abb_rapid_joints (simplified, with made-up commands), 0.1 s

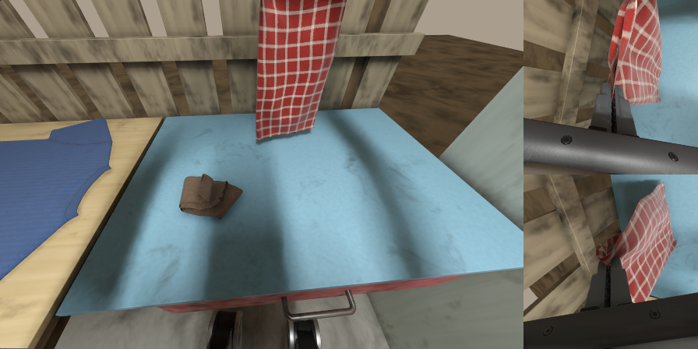R joints 123 11 -90 36 -79 85 108, 636 -111 516, 53 20 -83, -82 -12 -55, 3. L joints 122 7 -87 45 -80 78 -47, 618 18 518, 56 -30 -77, -82 -11 -55, 2. Torso joints 288. Base. Head 3 46. Camera 121 4 504, 69 4 -72, 5 -100 0
T_ROB_R: MoveAbsJ [122.8,10.7,-90.1,35.9,-79.3,85.4,107.7], v10, fine, tool0;
T_ROB_R: g_MoveTo 2.9;
T_ROB_L: MoveAbsJ [122.3,7.2,-87.4,44.7,-80.1,78.3,-47.3], v10, fine, tool0;
T_ROB_L: g_MoveTo 2.2;
Set_torso [288.1];
Set_base [0.0,0.0,0.0];
Set_head [3.0,45.9];

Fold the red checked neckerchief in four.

T_ROB_R: MoveAbsJ [122.8,10.7,-90.1,36.1,-79.5,85.1,107.9], v10, fine, tool0;
T_ROB_R: g_MoveTo 4.0;
T_ROB_L: MoveAbsJ [122.3,7.2,-87.3,44.6,-80.1,78.3,-47.3], v20, fine, tool0;
T_ROB_L: g_MoveTo 0.7;
Set_base [0.0,0.1,0.0];
